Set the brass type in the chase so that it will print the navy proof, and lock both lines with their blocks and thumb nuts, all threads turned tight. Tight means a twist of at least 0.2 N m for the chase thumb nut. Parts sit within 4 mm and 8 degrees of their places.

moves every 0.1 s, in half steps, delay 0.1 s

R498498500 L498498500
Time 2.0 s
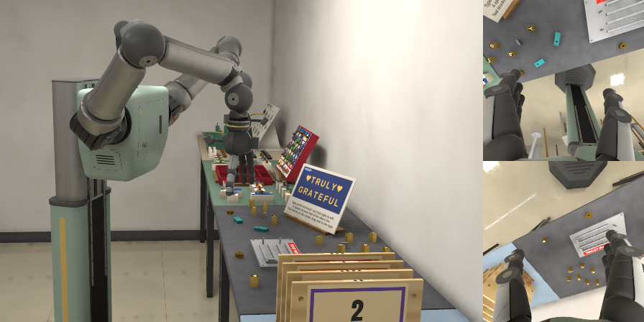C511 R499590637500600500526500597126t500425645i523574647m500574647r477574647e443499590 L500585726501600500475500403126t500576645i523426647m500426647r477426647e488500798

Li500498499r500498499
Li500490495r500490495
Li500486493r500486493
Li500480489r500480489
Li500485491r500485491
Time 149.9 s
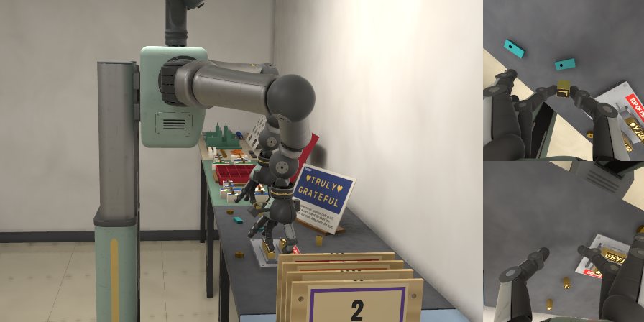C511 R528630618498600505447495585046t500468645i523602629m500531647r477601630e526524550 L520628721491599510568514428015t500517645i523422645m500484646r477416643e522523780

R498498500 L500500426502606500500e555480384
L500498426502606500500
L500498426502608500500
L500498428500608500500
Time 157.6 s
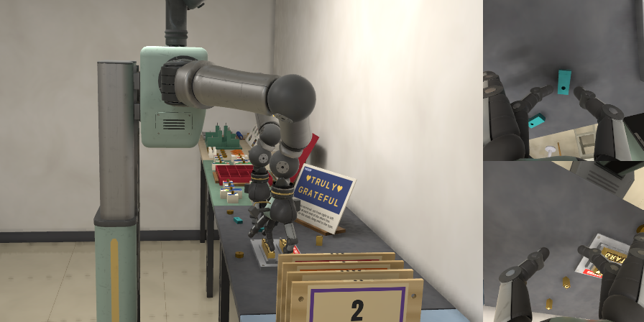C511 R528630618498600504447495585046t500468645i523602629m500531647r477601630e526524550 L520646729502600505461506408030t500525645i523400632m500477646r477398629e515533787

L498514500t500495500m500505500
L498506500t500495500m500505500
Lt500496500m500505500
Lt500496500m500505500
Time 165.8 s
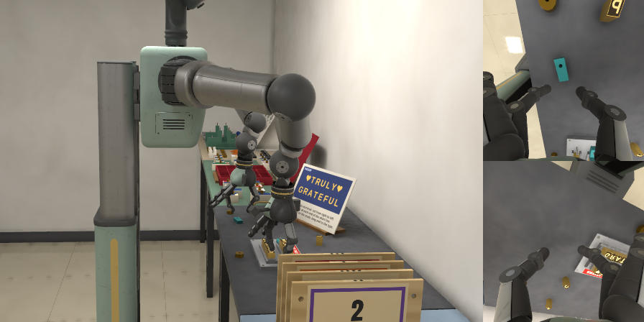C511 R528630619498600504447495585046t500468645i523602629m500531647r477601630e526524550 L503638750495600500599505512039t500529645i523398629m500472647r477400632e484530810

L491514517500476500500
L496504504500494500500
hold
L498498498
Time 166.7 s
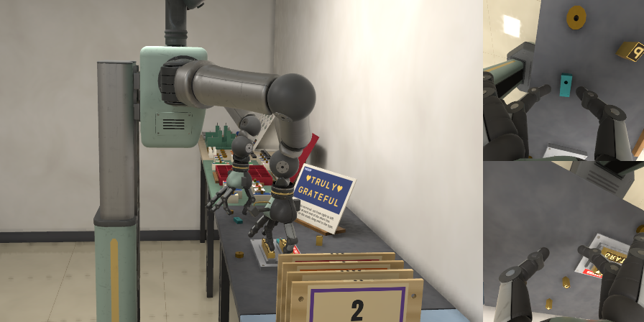C511 R528630619498600504447495585046t500468645i523602629m500531647r477601630e526524550 L501641754495600498594505533039t500529645i523398629m500472647r477400632e476531812

hold
hold
L500510502t500496500m500504500r500497497
L502520502500502498500t500495500m500505500
L500526502t500495500m500505500
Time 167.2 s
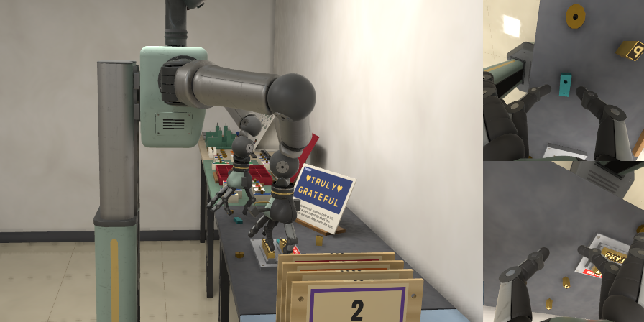C511 R528630619498600504447495585046t500468645i523602629m500531647r477601630e526524550 L501642754495600498594505533038t500529645i523398629m500473647r477400632e477531812

L498524500t500495500m500505500
L498516500t500495500m500505500
L500508500t500495500m500505500
L498504500t500495500m500505500
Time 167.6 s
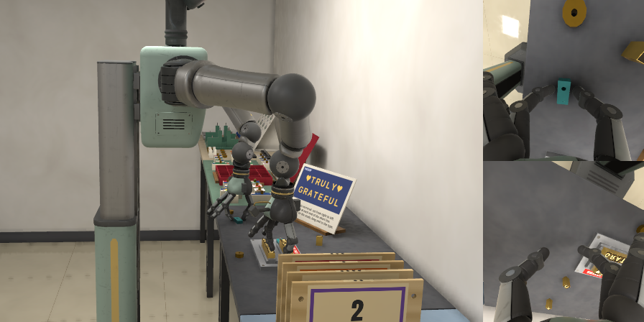C511 R528630619498600504447495585046t500468645i523602629m500531647r477601630e526524550 L502647755496600498595505532026t500523645i523398629m500479647r477401632e478533811

Lt500495500m500505500
L494504498500500502500t500495500m500506500
Lt500495500m500502500
Lt500498499m500505498r500497497
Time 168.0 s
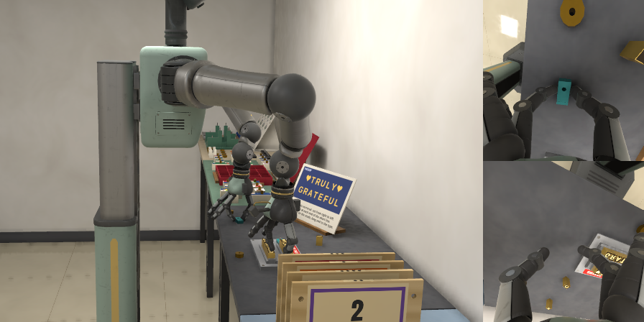C511 R528630619498600504447495585046t500468645i523602629m500531647r477601630e526524550 L502647755496600499595504532018t500519645i523398629m500484647r477401632e478533811

L494504500t500494497i500504503m500511495r500499499
Lt500490496i500506505m500518492r500502502
L496500496t500488496i500506505r500505504
L502486480500502502500t500489496i500506505r500506504
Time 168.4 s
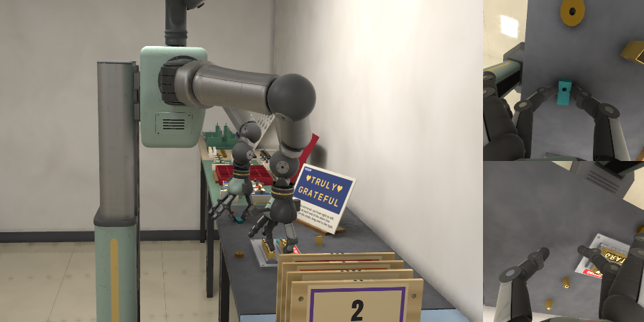C511 R528630619498600504447495585046t500468645i523602629m500531647r477601630e526524550 L502647755496600499595504532015t500519644i523402633m500486646r477403634e478533811

L509468459500504502500i500506505r500506504
L519446431500506502500i500507505r500505504
L527432410500508502500i500507504r500507504e602484454
L530438396500510504500i500507504e622484431
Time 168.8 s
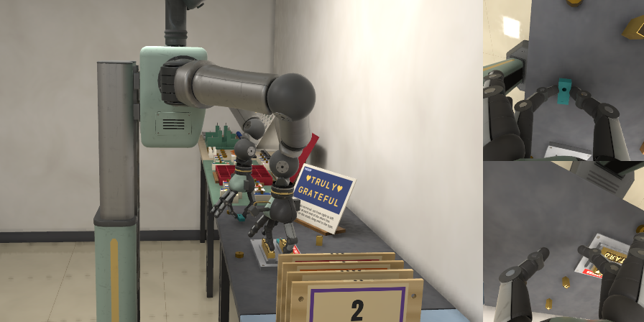C511 R528630619498600504447495585046t500468645i523602629m500531647r477601630e526524550 L505639744495600498596505529015t500518644i523409638m500486646r477410639e493532805

L535454388500510504500i500507504r500504502e625490413
L533478386500510504500i500507504r500504502e616502401
L533492384498510502500i500507503r500505502e603506390
L531498386498510502500e585510392
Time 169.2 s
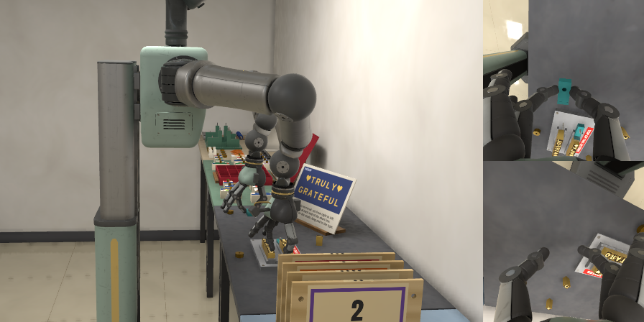C511 R528630618498600504447495585046t500468645i523602629m500531647r477601630e526524550 L512631722492600499597508522015t500518644i523416643m500486646r477416642e513531790

L531500386498510504500i500504501r500504502e575500385
L530510392500510504500e565492385
L530516404500508502500e548498395
L520520427498506500500
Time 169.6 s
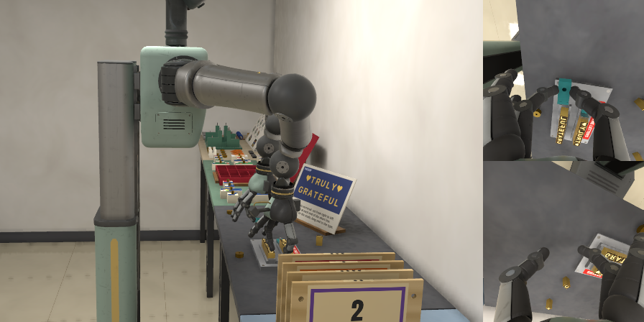C511 R528630618498600504447495585046t500468645i523602629m500531647r477601630e526524550 L520633695489599499598511514015t500518644i523423645m500486646r477421645e533531759

L512518449498504500500
L504510476
L500502496
hold
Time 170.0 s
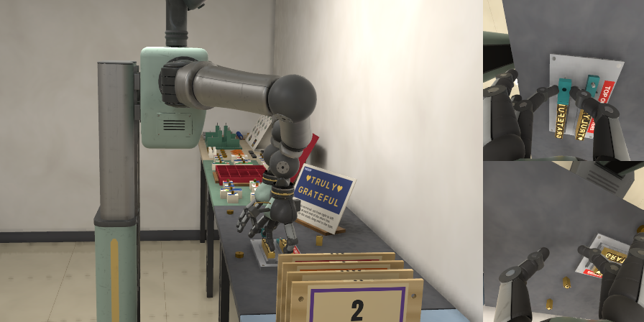C511 R528630618498600505447495585046t500468645i523602629m500531647r477601630e526524550 L523636686489599499599511512015t500518644i523423645m500486646r477422645e535534752

hold
hold
hold
hold
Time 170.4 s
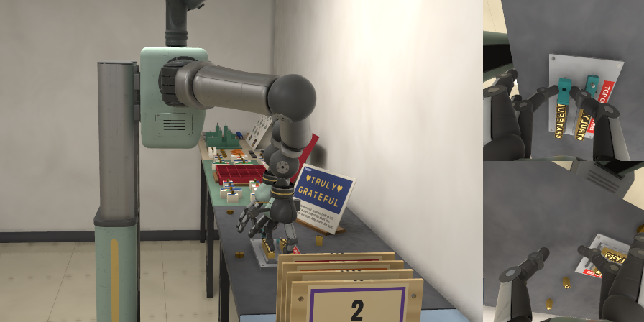C511 R528630618498600505447495585046t500468645i523602629m500531647r477601630e526524550 L523636686489599499599511512015t500518644i523423645m500486646r477422645e535534752

L498500504
hold
hold
L498498502
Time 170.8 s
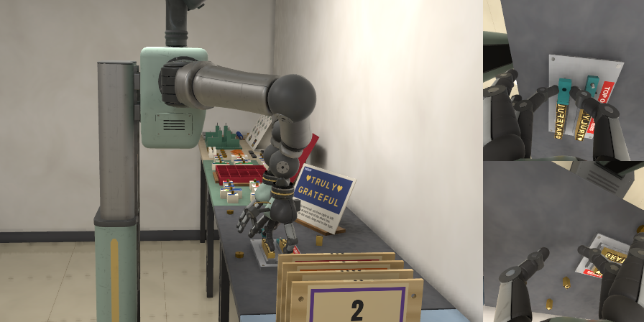C511 R528630618498600505447495585046t500468645i523602629m500531647r477601630e526524550 L523636686489599499599511512015t500518644i523423645m500486646r477422645e535534752

hold
L496502502498500500500
L494510500492498497500
L494514500492498497500
L496514502
L500510502498500500500
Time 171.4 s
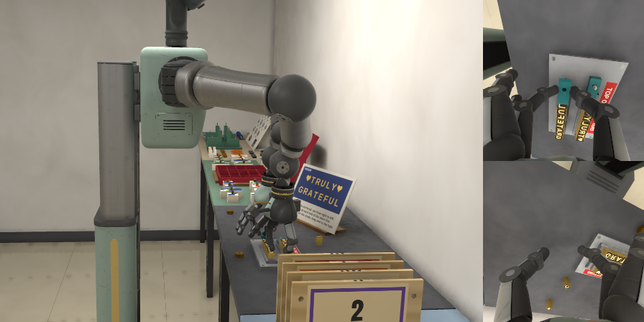C511 R528630618498600505447495585046t500468645i523602629m500531647r477601630e526524550 L522639686490599495599511512015t500518644i523423645m500486646r477422645e533536755

hold
hold
hold
L496504502500502500500
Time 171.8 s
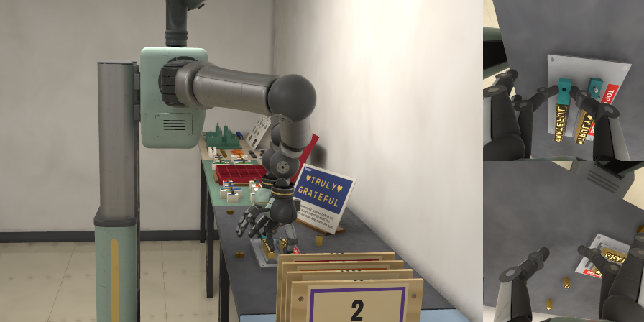C511 R528630618498600505447495585046t500468645i523602629m500531647r477601630e526524550 L522640686490599495599511512015t500518644i523423645m500486646r477422645e533537755

L496508502
L498510502500502500500
L498508502
L498504502500496500500
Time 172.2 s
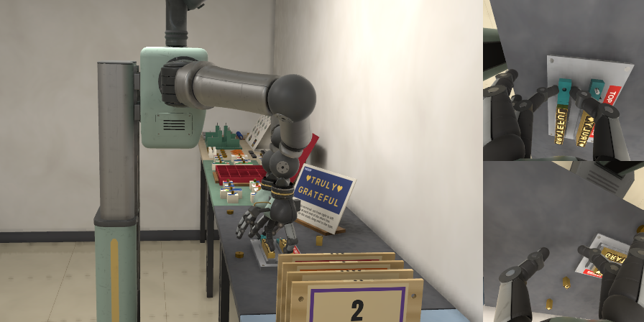C511 R528630618498600505447495585046t500468645i523602629m500531647r477601630e526524550 L522642686490599495599511511015t500518644i523423645m500486646r477422645e533538755

L500502502500494498500
L500504502500496496500
L498506500500500494500
L496506500501502492500
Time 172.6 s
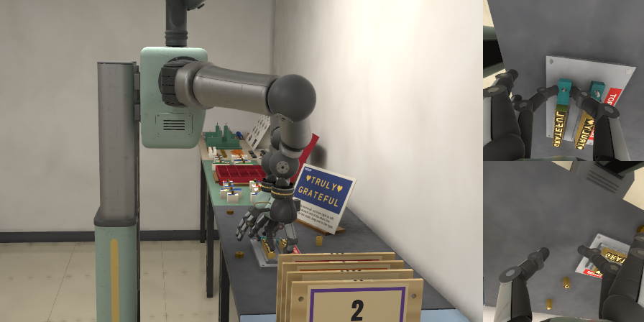C511 R528630618498600505447495585046t500468645i523602629m500531647r477601630e526524550 L522643686491600495599509514015t500518644i523423645m500486646r477422645e533539754

L496506502501502492500
hold
hold
hold
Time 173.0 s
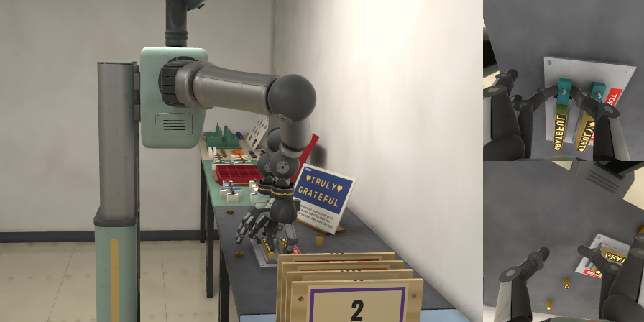C511 R528630618498600505447495585046t500468645i523602629m500531647r477601630e526524550 L522644686496600496599505513015t500518644i523423645m500486646r477422645e533540754

Lt500494498m500508497
Lt500499500m500501500
Lt500501500m500499500
R496498506
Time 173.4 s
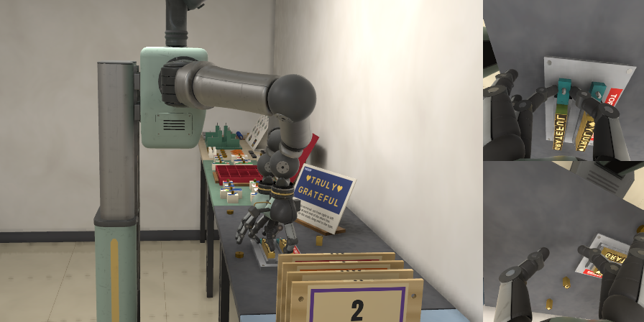C511 R528630618498600505447495585046t500468645i523602629m500531647r477601630e526524550 L522644686495600495599505512017t500518644i523423645m500484647r477422645e533540754

R486500521 L498496502t500502500m500500499
R477504542 L498488502t500502500i500498499m500499500r500498499
R464510571 L498474502t500506500i500494497m500494500r500494497
R450516596 L498464506t500509500i500485492m500490500r500486492
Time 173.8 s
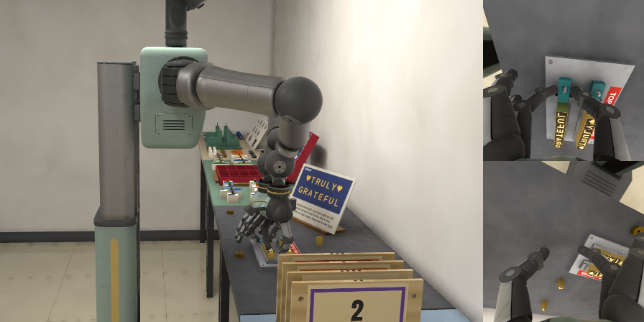C511 R523631627498600504447495585046t500468645i523602629m500531647r477601630e534526559 L522641685496600495599505512022t500521644i523421644m500482647r477420644e533538754

R441524610 L492464525500498500500t500512500i500486492m500488500r500486492
R439530616e565550647 L484470549500496500500i500485490m500490500r500487491
R441532612e545550650 L476482576500492500500t500505500i500491494r500489491
R444532602e526550636 L468494602502490500500i500494496r500491493
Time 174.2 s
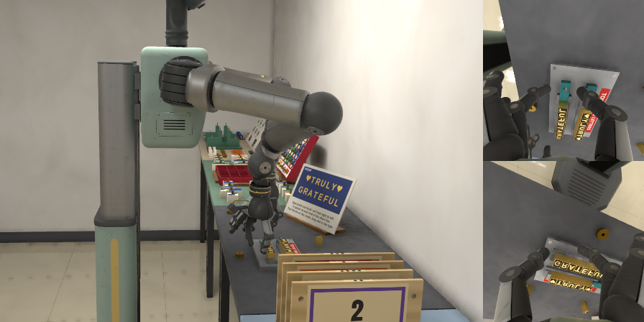C511 R511638651498600504447495585046t500468645i523602629m500531647r477601630e548537591 L519635696496600495599505516044t500532645i523404634m500470647r477404634e530533765

R456528581e510542603 L463498619502488500500i500496498
R470520556e503526568 L460498627502486500500i500496497
R484508525e500512530 L460498627502486500500i500497497
R494502506 L460498629504488500500
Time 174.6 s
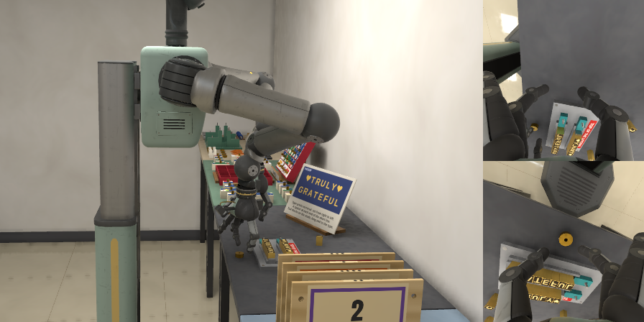C511 R504642664498600504447495585046t500468645i523602629m500531647r477601630e549544608 L511635723496600496597505525046t500532645i523400631m500469647r477398629e512530791

L460498629504488502500
L460498629502486502500i500498498e348478593
L460500625502486500500e340486572
L460502625504486500500i500495496e335496553
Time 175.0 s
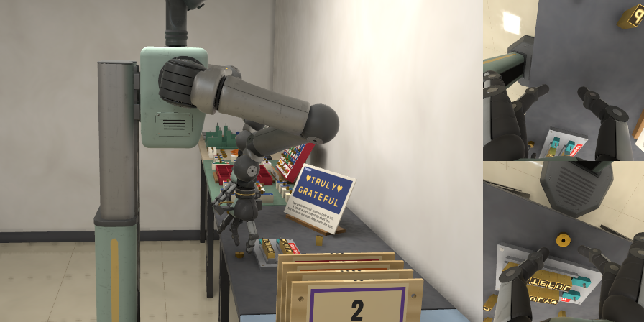C511 R504642664498600504447495585046t500468645i523602629m500531647r477601630e549544608 L503635751496600496594505535046t500532645i523403634m500469647r477398630e479527812

L460510623504486500500
L465520610502488500500i500497497
L473524586502492500500i500497497
L484522557504494500500i500497497
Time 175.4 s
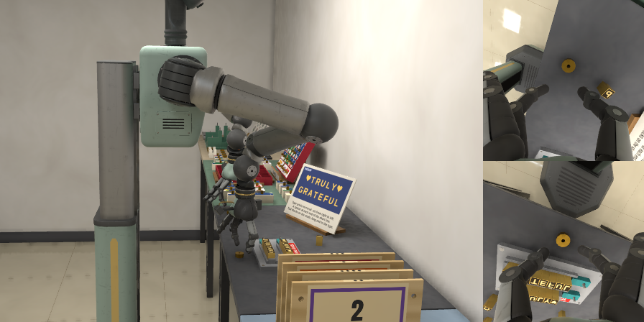C511 R504642664498600504447495585046t500468645i523602629m500531647r477601630e549544608 L495639775496600497590505543046t500532645i523401632m500469647r477398630e451526816

L492514529i500497498
hold
L498498498500500500500i500497497
Li500498498
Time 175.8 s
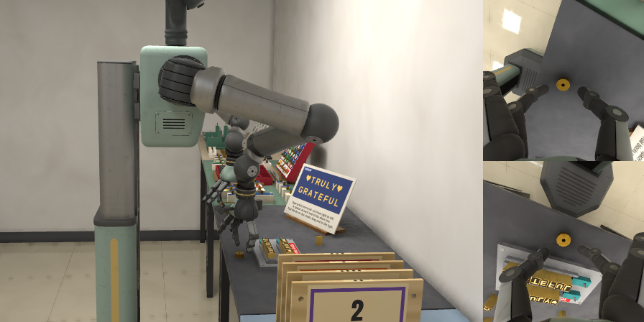C511 R504643664498600504447495585046t500468645i523602629m500531647r477601630e549544607 L495641779495600498590505544046t500532645i523399631m500469647r477398630e449526816

hold
hold
hold
R498500496 L498498496
R498500494 L498498494
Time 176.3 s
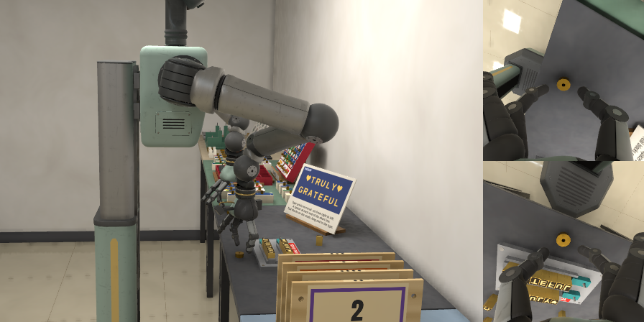C511 R504642664498600504447495585046t500468645i523602629m500531647r477601630e549544608 L495641779495600498590505544046t500532645i523398629m500469647r477398630e449526816

hold
hold
hold
R488504497500502500500
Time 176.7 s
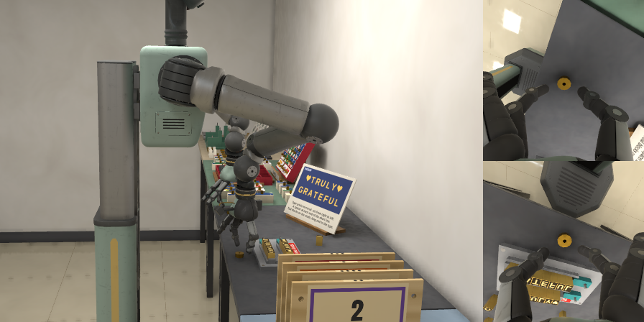C511 R504643663498600504447495585046t500468645i523602629m500531647r477601630e549544607 L495641779495600498590505544046t500532645i523398629m500469647r477398630e449526816

R480506496
R484504497
hold
hold
